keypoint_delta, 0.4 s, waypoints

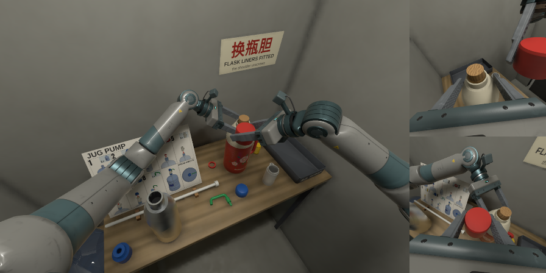R 128 426 445, -55 65 53, 69 0 72, 65. L 161 493 551, 87 49 -1, -2 1 -100, 92. Base. Camera 766, 0 71 71, 100 0 0

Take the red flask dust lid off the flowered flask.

R474570427495500455448500465 L501510500496505509495506490 B500500500
